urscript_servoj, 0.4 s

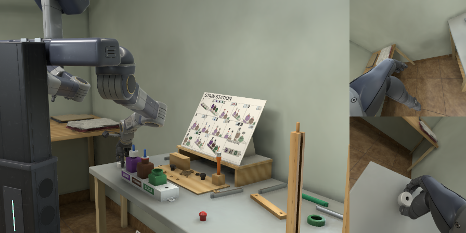R joints -8 62 -89 40 64 -34 9, 583 130 18, -1 0 -100, 70 71 -1, 38, tips 15 19 125, 24 71 126, 7 72 126, -10 40 66, -21 39 60. L joints 3 80 61 78 -37 -102 -63, 543 459 328, 0 0 -100, -100 0 0, 96, tips 15 12 123, 21 -106 124, 4 -106 125, -13 -107 122, -28 -104 102. Torso joints 641. Base. Camera -936 -930 564, 88 44 -17, 45 -89 0
servoj([-0.1316, 1.0908, -1.5449, 0.7022, 1.1256, -0.5873, 0.1640]) # right
rq_move(155) # right
set_thumb([0.015, 0.019, 0.125]) # right
set_index([0.024, 0.071, 0.126]) # right
set_middle([0.007, 0.072, 0.126]) # right
set_ring([-0.010, 0.040, 0.066]) # right
set_little([-0.021, 0.039, 0.060]) # right
servoj([0.0551, 1.4033, 1.0646, 1.3657, -0.6407, -1.7780, -1.0968]) # left
rq_move(0) # left
set_thumb([0.015, 0.012, 0.123]) # left
set_index([0.021, -0.106, 0.124]) # left
set_middle([0.004, -0.106, 0.125]) # left
set_ring([-0.013, -0.107, 0.122]) # left
set_little([-0.028, -0.104, 0.102]) # left
set_torso([0.641])
set_base([0.000, 0.000, 0.0000])

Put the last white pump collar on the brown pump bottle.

servoj([-0.1186, 1.1005, -1.5462, 0.7298, 1.1139, -0.6040, 0.1814]) # right
rq_move(200) # right
set_thumb([0.016, 0.029, 0.123]) # right
set_index([0.023, 0.064, 0.125]) # right
set_middle([0.007, 0.067, 0.124]) # right
set_ring([-0.010, 0.040, 0.064]) # right
set_little([-0.021, 0.039, 0.059]) # right
set_base([0.000, 0.000, 0.0001])
